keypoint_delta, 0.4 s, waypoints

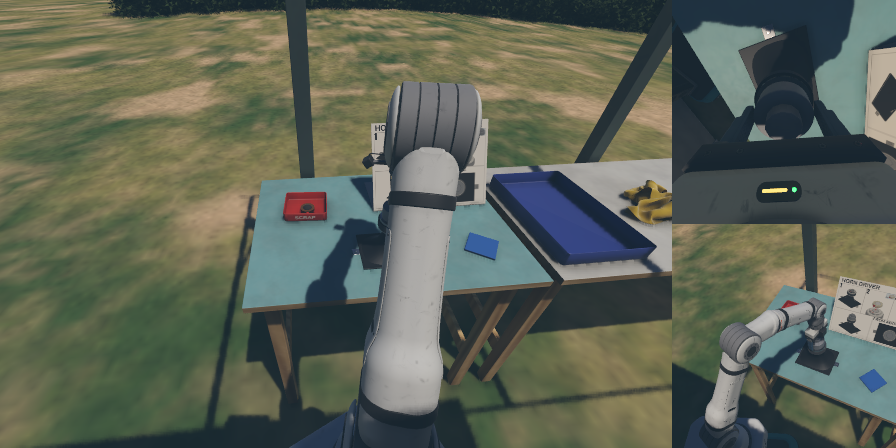R 167 514 666, 1 100 0, 11 0 99, 82. Camera 668, 0 65 76, 100 0 0

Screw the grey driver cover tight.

R500499501504501539495501459
